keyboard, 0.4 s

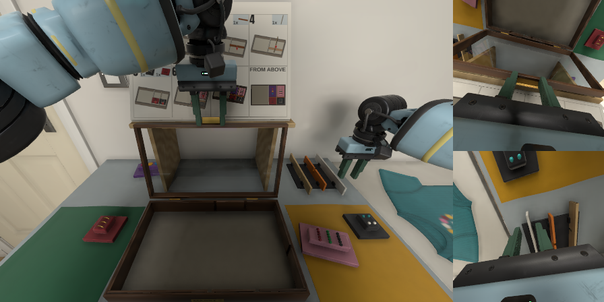R 384 341 406, -1 100 0, -100 -1 2, 30. L -37 144 368, 0 99 12, -100 0 -1, 44. Base. Head 0 32. Camera 420, 0 53 85, 100 0 0

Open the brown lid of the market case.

L> z20
